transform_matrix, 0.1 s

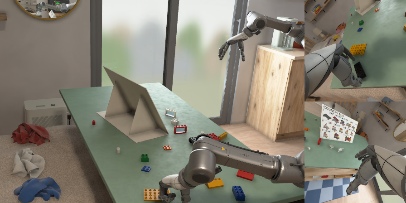R 496 -443 335, 0 0 -100, 100 0 0, 104, tips 9 -10 133, 25 112 135, 7 113 135, -11 113 131. L 723 516 34, 0 -1 -100, -76 65 0, 45, tips 12 -9 132, 16 -93 134, 7 -47 80, -11 -43 71. Base. Camera 704 1485 749, 11 -93 -34, -99 -13 6
right matrix: 0.001 1.000 -0.003 0.496 1.000 -0.001 -0.001 -0.443 -0.001 -0.003 -1.000 0.335; gripper: 0.104; thumb: 0.009 -0.010 0.133; index: 0.025 0.112 0.135; middle: 0.007 0.113 0.135; ring: -0.011 0.113 0.131
left matrix: -0.648 -0.761 -0.003 0.723 -0.761 0.648 -0.006 0.516 0.006 -0.002 -1.000 0.034; gripper: 0.045; thumb: 0.012 -0.009 0.132; index: 0.016 -0.093 0.134; middle: 0.007 -0.047 0.080; ring: -0.011 -0.043 0.071
base: 0.000 0.000 0.000

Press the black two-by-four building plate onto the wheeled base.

right matrix: 0.000 1.000 -0.003 0.495 1.000 0.000 0.000 -0.443 0.000 -0.003 -1.000 0.335
left matrix: -0.648 -0.762 0.000 0.723 -0.762 0.648 -0.003 0.516 0.002 -0.002 -1.000 0.014
